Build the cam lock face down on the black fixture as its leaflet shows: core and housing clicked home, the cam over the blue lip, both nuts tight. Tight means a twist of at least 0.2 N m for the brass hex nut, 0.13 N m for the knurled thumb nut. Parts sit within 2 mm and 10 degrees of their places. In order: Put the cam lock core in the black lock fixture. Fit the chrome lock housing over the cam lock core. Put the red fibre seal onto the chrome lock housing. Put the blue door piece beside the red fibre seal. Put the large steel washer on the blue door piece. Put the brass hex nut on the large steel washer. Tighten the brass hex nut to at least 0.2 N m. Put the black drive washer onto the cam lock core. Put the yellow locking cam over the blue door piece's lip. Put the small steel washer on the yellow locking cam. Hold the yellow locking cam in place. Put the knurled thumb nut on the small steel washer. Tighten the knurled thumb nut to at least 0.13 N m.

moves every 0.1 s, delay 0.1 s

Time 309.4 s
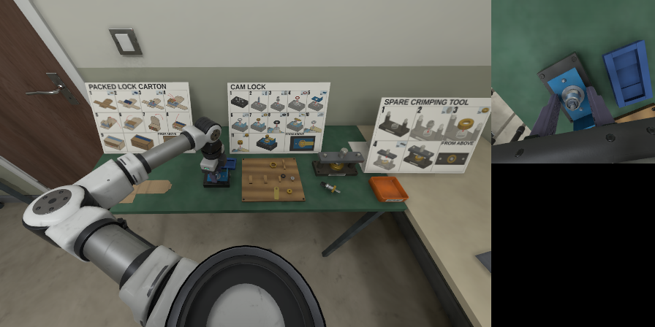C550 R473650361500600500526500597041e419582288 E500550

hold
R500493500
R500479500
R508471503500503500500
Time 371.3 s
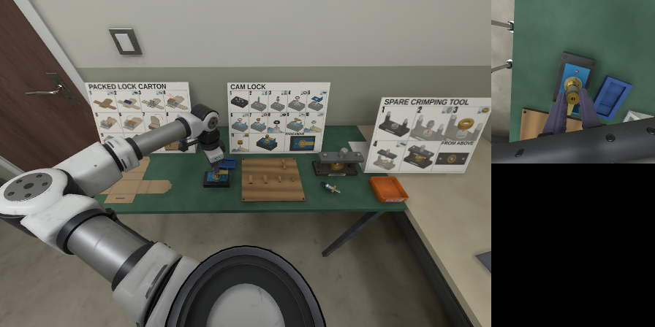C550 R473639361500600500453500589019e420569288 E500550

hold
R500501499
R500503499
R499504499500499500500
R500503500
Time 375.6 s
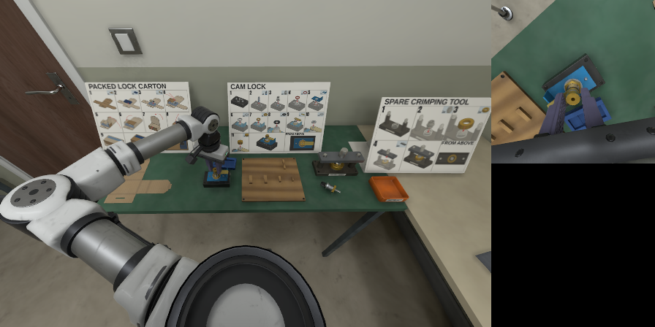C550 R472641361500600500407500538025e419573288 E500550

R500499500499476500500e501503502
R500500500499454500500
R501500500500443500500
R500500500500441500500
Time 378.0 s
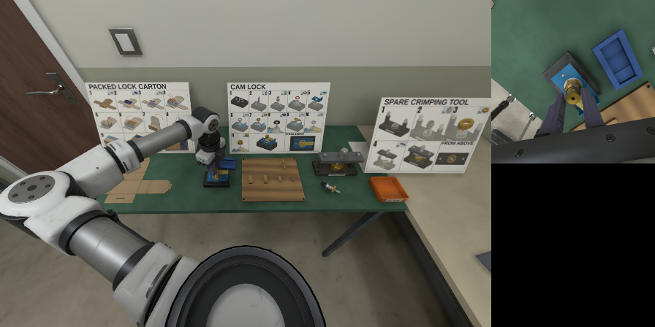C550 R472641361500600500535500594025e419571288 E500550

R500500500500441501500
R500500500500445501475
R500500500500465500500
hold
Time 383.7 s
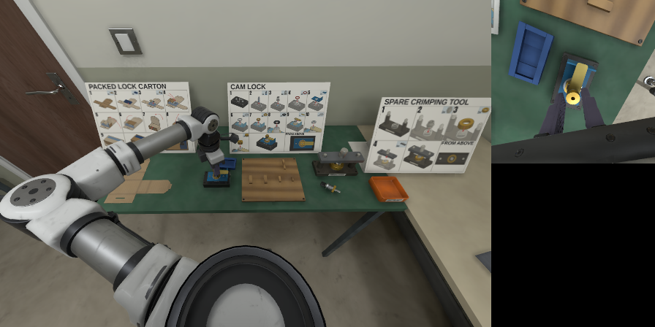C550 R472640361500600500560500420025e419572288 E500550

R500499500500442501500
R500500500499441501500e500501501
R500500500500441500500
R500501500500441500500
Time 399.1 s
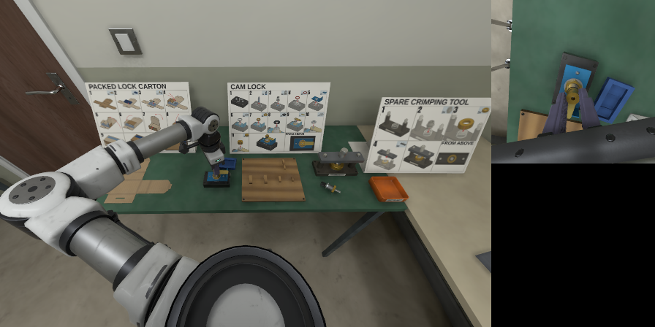C550 R472641361500600500453500588019e419571288 E500550

R500501500500513500500
R500501500500536500500
R500501500500552500500
R500501500500558499500
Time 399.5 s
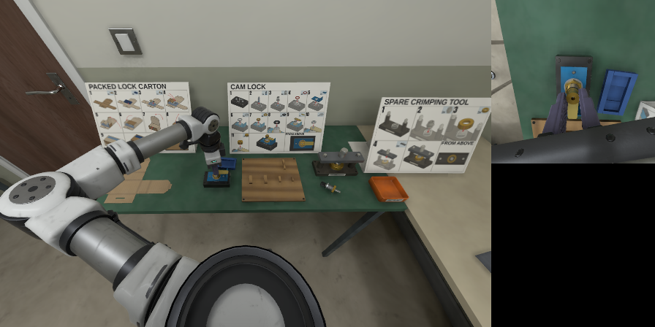C550 R472641361500600500494500600019e419571288 E500550

R500501500500559499500
R500501500500559499500
R500501500500559500500
R500501500500559499500e499506499
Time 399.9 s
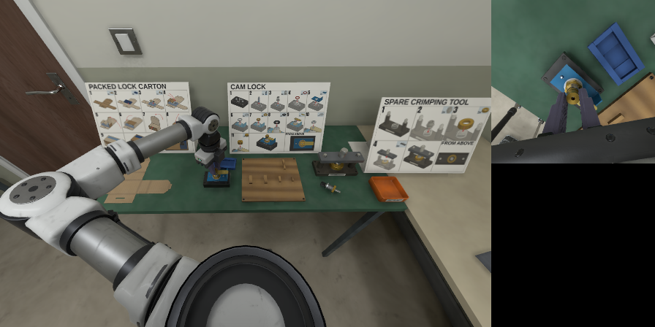C550 R472641361500600500564500577019e419571288 E500550

R500501500500559499500
R500501500500559499500
R500501500500559499500
R500501500500559499500
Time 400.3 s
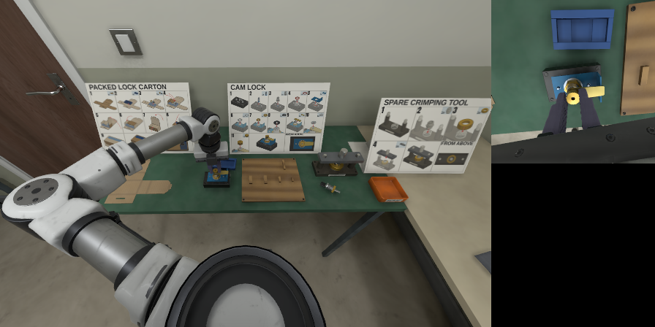C550 R472642361500600500600500501019e419573288 E500550

R500501500500559499500
R500501500500559499500
R500500500500558499500
R500501500500558499500e500505500
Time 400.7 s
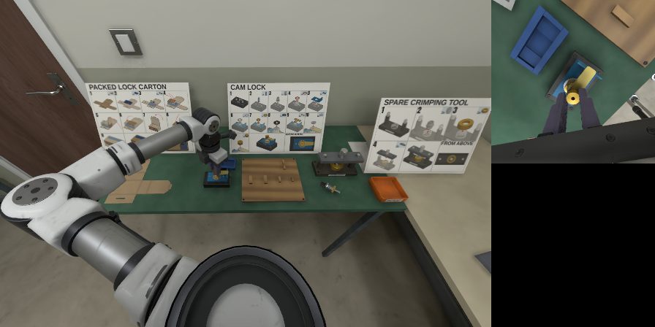C550 R472642361499600500566501425019e419573288 E500550

R500501500500559499500
R500501500499559499500
R500501500499559499500
R500501500499559499500
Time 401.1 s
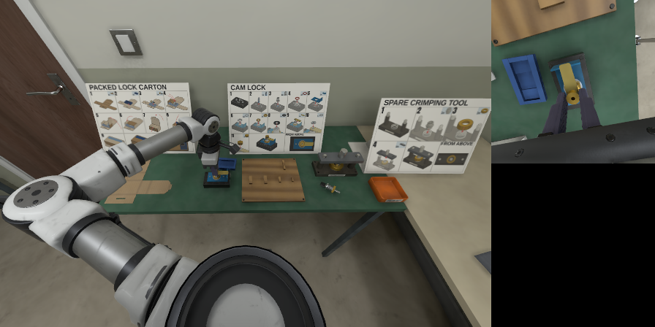C550 R472642361500600500487500401019e419574288 E500550

R500501500500559500500
R500501500500559500500e500502500
R500501500500559500500
R500500500500559500500
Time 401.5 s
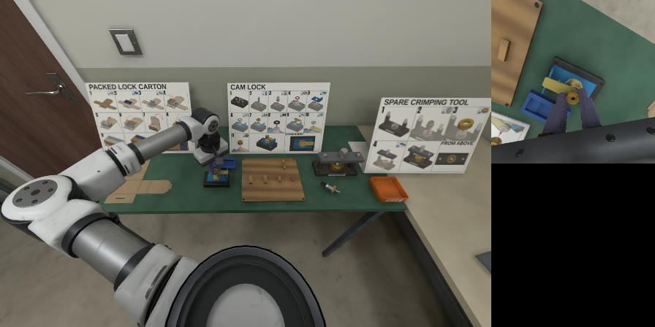C550 R472641361500600500416500445019e419573288 E500550

R500501500500559500500
R500501500500559500500
R500501500500546500500
R500500500500523500500
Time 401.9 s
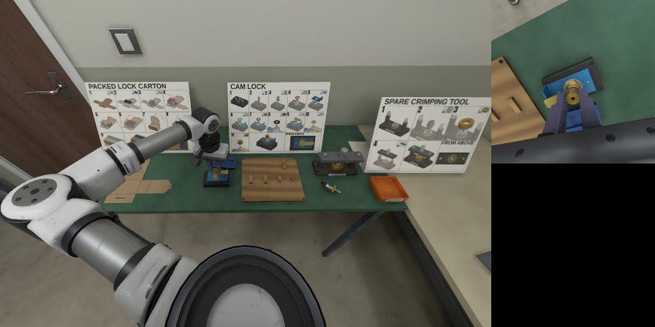C550 R472641361500600500403500526019e419573288 E500550

hold
R500500500500501500500
hold
hold
R500500500500500499510
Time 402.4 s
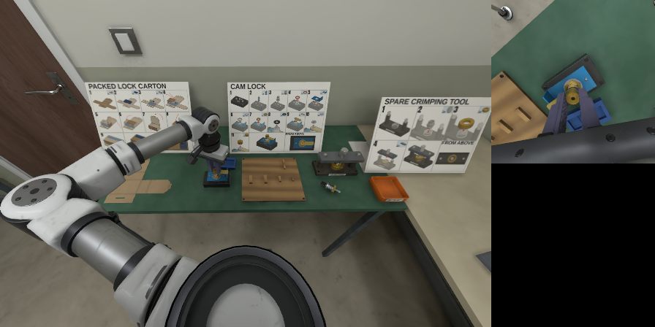C550 R472641361500600500407500537019e419573288 E500550

R500500500500500499506
hold
hold
hold
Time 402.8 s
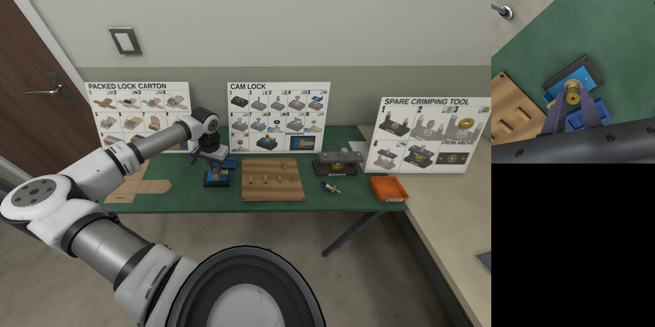C550 R472641361500600500407500537028e419573288 E500550

hold
R500500500500487500500e500502500
R500500500500464501500
R500500500500448501500
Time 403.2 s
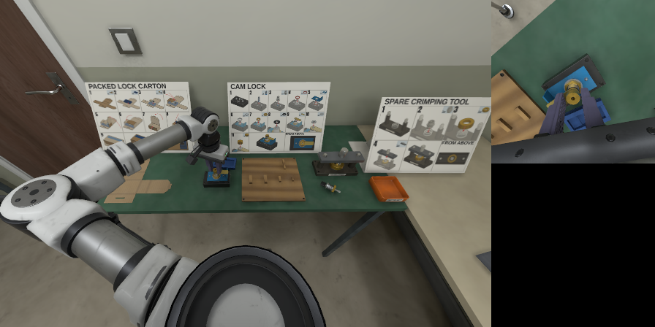C550 R472641361500600500403500524025e419573288 E500550

R500500500500442500500e500502500
R500501500500441500500
R500501500499441500500
R500500500499441500500
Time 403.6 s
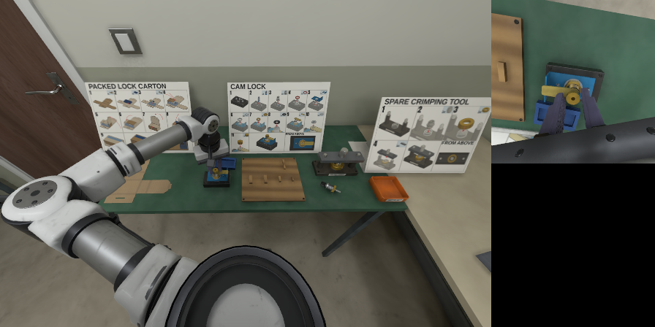C550 R472641361500600500412500453025e419574288 E500550

R500499500500441500500
R500500500500441501500e500500500
R500500500500441501500
R500500500500441500500
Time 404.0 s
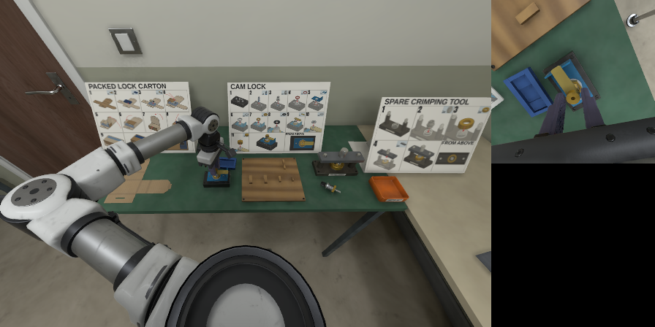C550 R472641361500600500478500402025e419573288 E500550

R500500500500441500500
R500500500500441500500e500501500
R500500500500441500500
R500500500500441500500
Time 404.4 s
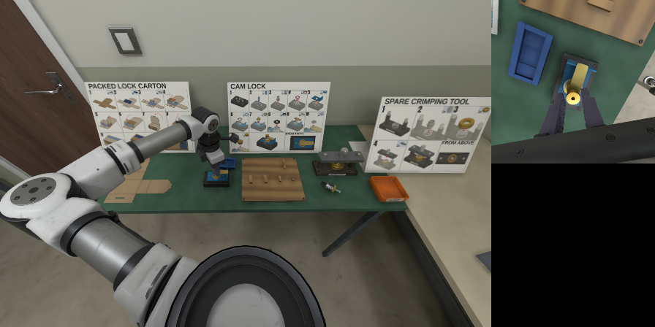C550 R472641361500600500568500427025e419573288 E500550

R500500500500442501500
R500500500500442501500e501501502
R500500500500441500500
R500500500500441500500
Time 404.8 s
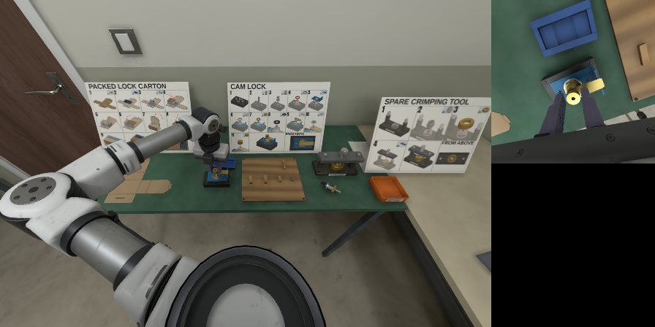C550 R472641361500600500600500492025e419573288 E500550

R500501499499441500500
R500500500500441500500
R500500500500441501500
R500500500500441501500e500500500
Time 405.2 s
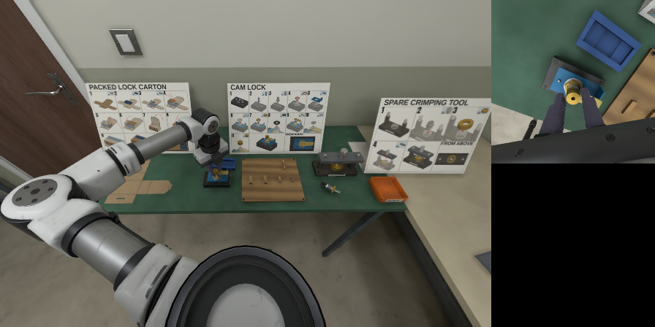C550 R472642361500600500571500571025e419573288 E500550

R500500500499441500500
R500500500500441500500
R500500500500441501500
R500500500500454501475
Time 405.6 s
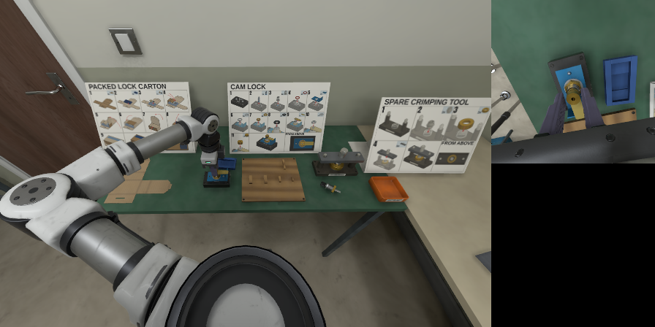C550 R472641361500600500482500598025e419571288 E500550

R500500500500477500500
hold
hold
hold
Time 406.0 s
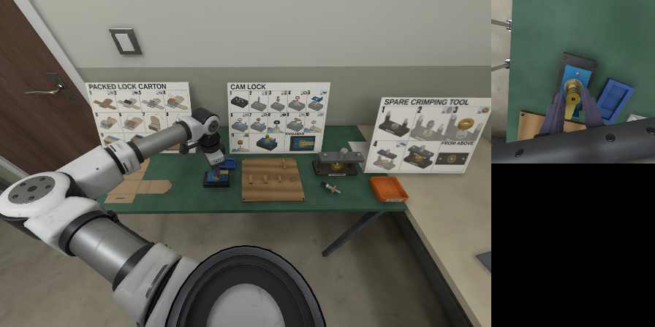C550 R472642361500600500452500588019e419571288 E500550

hold
R500499500500513500500
R500499500500535500500
R500499500500552500500e499504499
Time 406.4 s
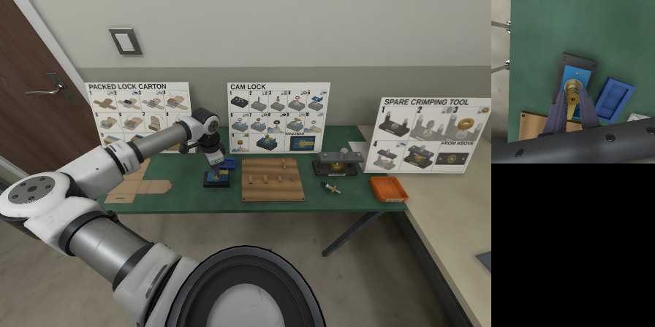C550 R472642361500600500465500594018e419571288 E500550

R500500500500558499500
R500499500500558499500
R500499500500558500500
R500499500500559500500
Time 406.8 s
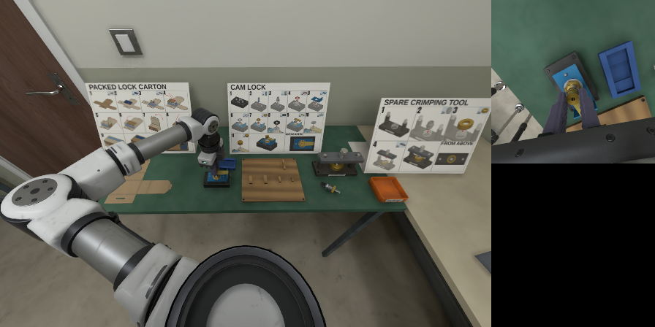C550 R472642361500600500536500593018e419573288 E500550

R500499500500559499500
R500499500500558499500
R500499499500558499500e499503498
R500499499500559499500
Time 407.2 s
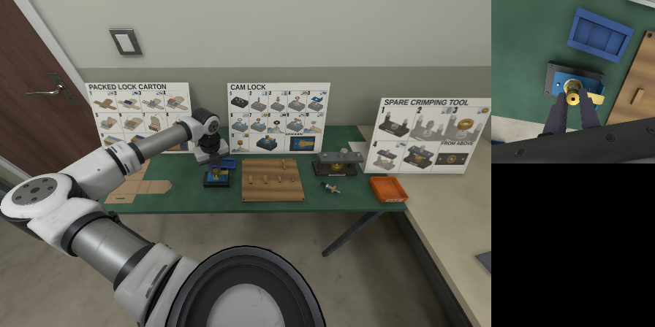C550 R472642361500600500597500524018e419573288 E500550

R500499499500559499500
R500499500500559499500
R500499500500558499500
R500499500500558499500
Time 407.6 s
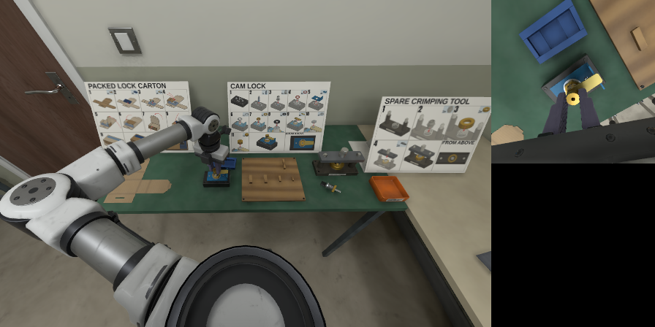C550 R472641361500600500582500442018e419572288 E500550

R500499499500559499500
R500499500500559499500
R500499500500558500500
R500499500500558500500
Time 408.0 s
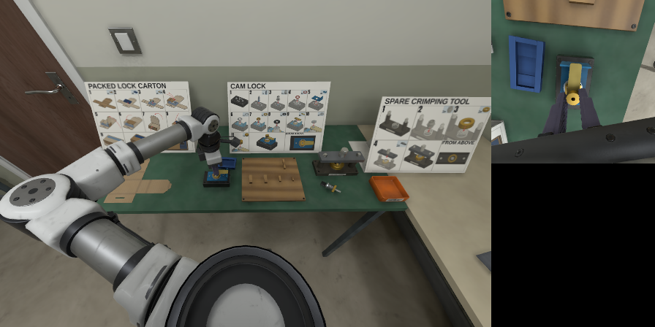C550 R472641361500600500521500402018e419572288 E500550

R500499500500559500500e499504499
R500499500500560500500
R500499500500559500500
R500499500500559500500
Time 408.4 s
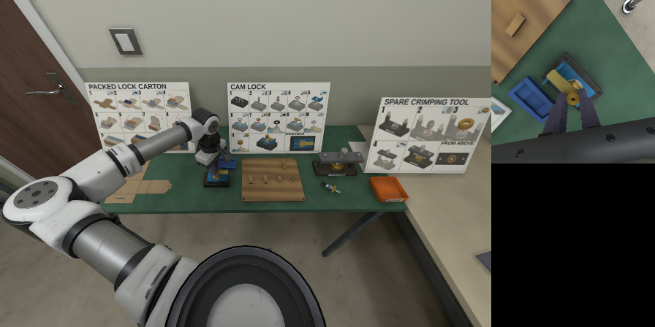C550 R473642361500600500432500426018e419574288 E500550

R500499500500560500500
R500499500500547500500
R500499500500524500500
R500500500500508500500
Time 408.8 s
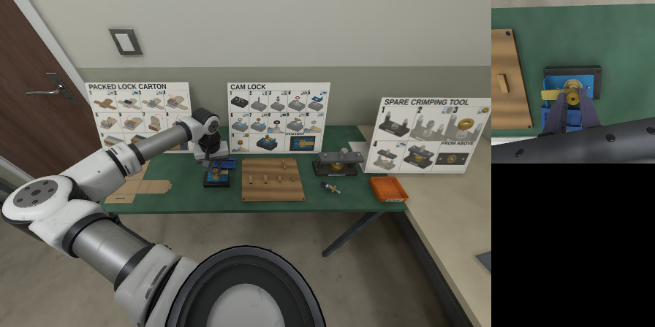C550 R472642361500600500401500485019e419574288 E500550

hold
hold
R500500500500509500500
R500500500500515500500
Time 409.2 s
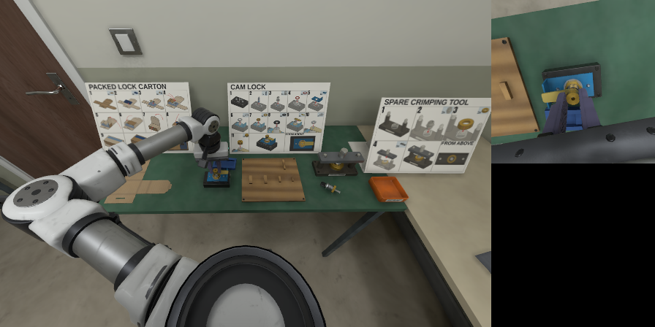C550 R472642361500600500400500492019e419573288 E500550

R500500500500512500500
hold
hold
R500500499500500500510
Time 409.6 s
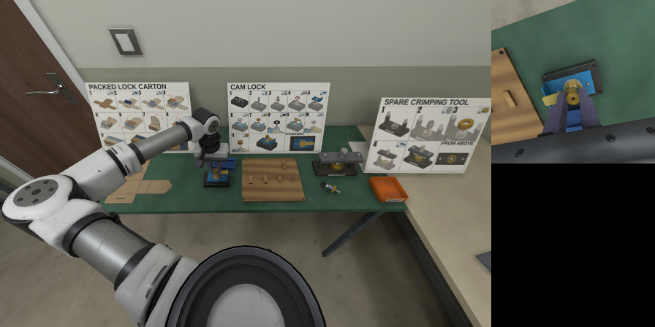C550 R472642361500600500400500505019e419573288 E500550

R500500499500500500506
hold
hold
hold
hold
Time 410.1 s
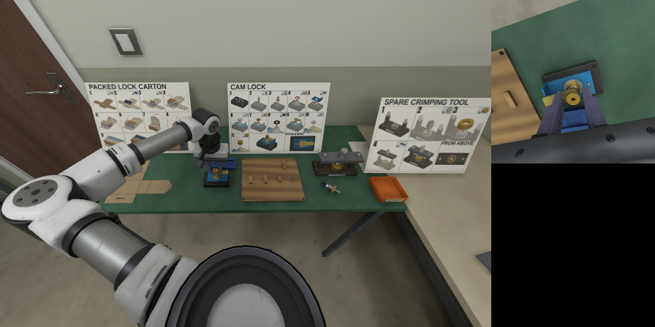C550 R472642361500600500400500505029e419573288 E500550

R500498501
R500492501
R500486500
R500483499
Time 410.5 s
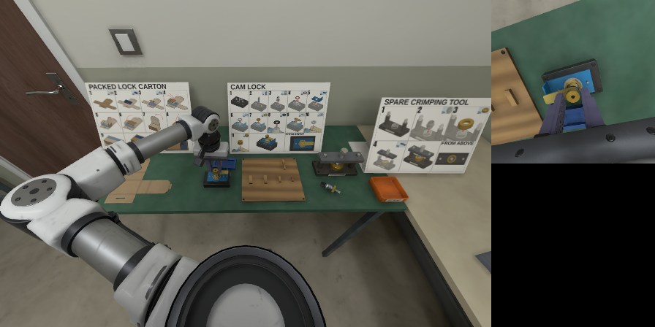C550 R472640361500600500400500505025e419573288 E500550

R500481499500500500512
R500477494
R500471488500500499524e497489490
R500469484e496489487
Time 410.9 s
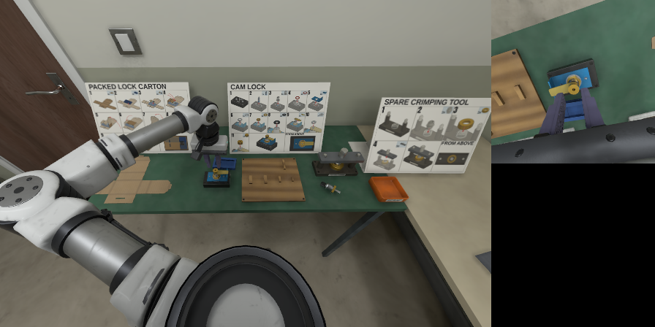C550 R472629358500600500400500505025e418567285 E500550

R500469484500500500535
R500469485
R500471486
R500482490
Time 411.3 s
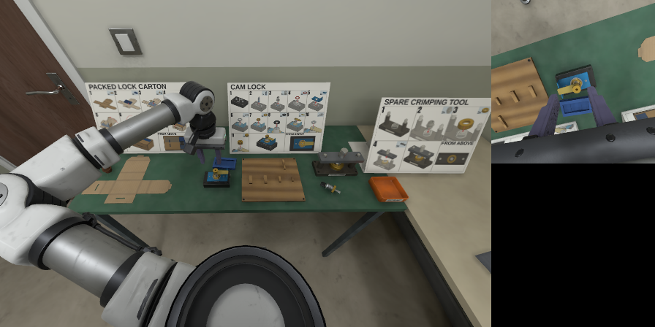C550 R472617352500600501400500505051e417563281 E500550

R500493496
hold
R500500501
hold
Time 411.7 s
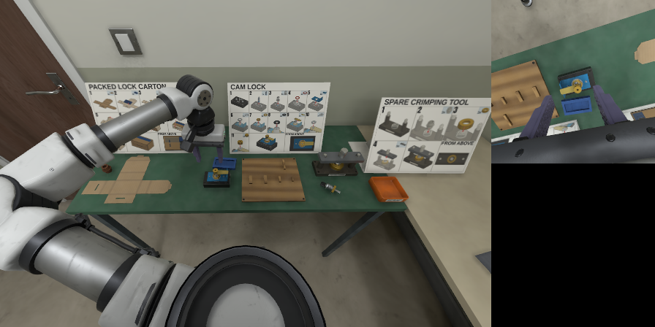C550 R472614350500600500400500505060e417560279 E500550

hold
hold
hold
hold
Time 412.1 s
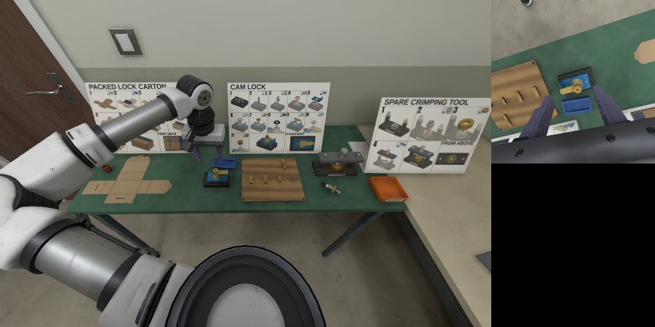C550 R472614351500600500400500505060e417560279 E500550

hold
hold
hold
hold
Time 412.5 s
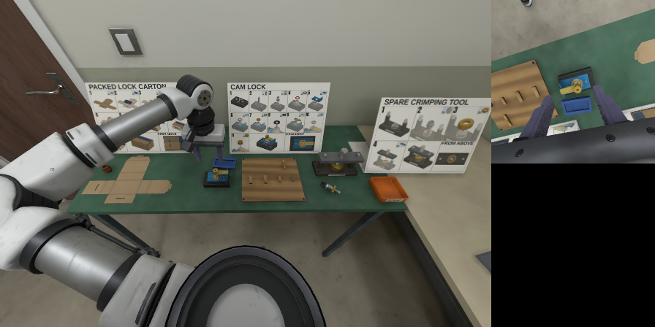C550 R472614351500600500400500505060e417560279 E500550

done
